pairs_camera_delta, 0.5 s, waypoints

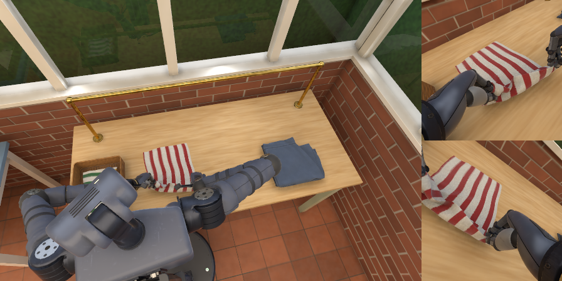R -90 242 1254, -11 62 78, -10 -79 61, 0, tips 15 39 125, 21 51 126, 4 49 126, -12 47 122, -27 49 109. L -297 242 1249, 38 59 71, -11 79 -60, 0, tips 15 -43 125, 26 -50 126, 4 -50 127, -13 -47 122, -28 -49 109. Base. Camera 1273, 3 -50 -87

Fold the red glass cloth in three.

R: position x=+0 y=+1 z=+4 rotation rx=+0.1 ry=+0.1 rz=+0.0 thumb thumb_x=+2 thumb_y=+18 thumb_z=-7 index index_x=-1 index_y=-10 index_z=-4 middle middle_x=+0 middle_y=-1 middle_z=-2 ring ring_x=-1 ring_y=+5 ring_z=+1 little little_x=-2 little_y=+5 little_z=+1 | L: position x=+0 y=+4 z=+2 rotation rx=-0.1 ry=-0.1 rz=-0.1 thumb thumb_x=+2 thumb_y=-19 thumb_z=-8 index index_x=-5 index_y=+9 index_z=-4 middle middle_x=+0 middle_y=+3 middle_z=-3 ring ring_x=+0 ring_y=-5 ring_z=+0 little little_x=-1 little_y=-4 little_z=+1 | base forward=+0 left=+0 turn_left=+0.0
